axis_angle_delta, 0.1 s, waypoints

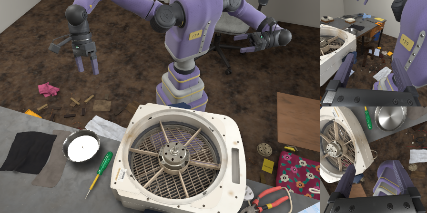R 174 -518 1055, 42 -12 -90, -81 -50 -30, 68. L 266 78 1022, -32 -94 -7, -95 32 2, 68. Camera 843 -578 1636, -55 28 -78, 45 89 0

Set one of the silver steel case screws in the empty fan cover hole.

right position: 0.1 0.0 -0.2; gripper: 2.8
left position: 0.1 0.0 0.0; rotation: -0.96 -0.28 -0.05 0.1
